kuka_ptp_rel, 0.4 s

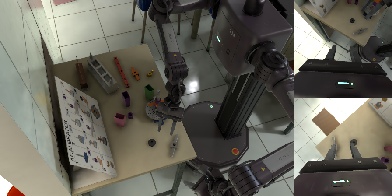R joints 97 -5 -109 86 -48 -10 -52, 466 210 118, 30 40 -87, 80 -60 0, 45. L joints 93 90 -93 84 -72 37 -153, 458 462 184, 30 -57 -77, -89 -46 0, 44. Torso joints 723. Base. Camera 731 748 1240, -18 -54 -83, -95 31 0

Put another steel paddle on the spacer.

R: PTP_REL {A1 -4.87, A2 -5.52, A3 -2.89, A4 -2.41, A5 2.22, A6 -4.21, A7 0.49}
L: PTP_REL {A1 0.01, A2 -0.05, A3 0.01, A4 0.04, A5 0.02, A6 -0.05, A7 0.09}
